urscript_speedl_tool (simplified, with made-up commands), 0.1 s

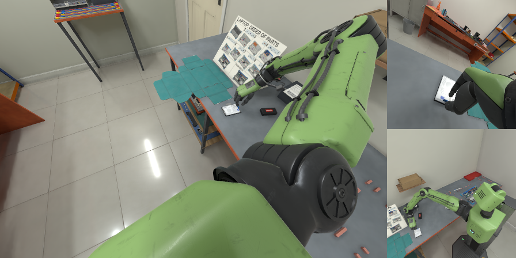R 255 548 488, 0 100 0, -99 0 -13, 5, tips 15 32 124, 16 61 126, 6 44 75, -10 40 66. Base. Camera 589, 0 86 52, 100 0 0

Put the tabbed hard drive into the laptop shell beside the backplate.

speedl(in_tool([0.009, 0.004, -0.006, 0.00, 0.00, 0.00]), a=5)
rq_move(241)
set_thumb([0.000, 0.000, 0.000])
set_index([0.000, 0.000, 0.000])
set_middle([0.000, 0.000, 0.000])
set_ring([0.000, 0.000, 0.000])
set_base([0.000, 0.000, 0.00])
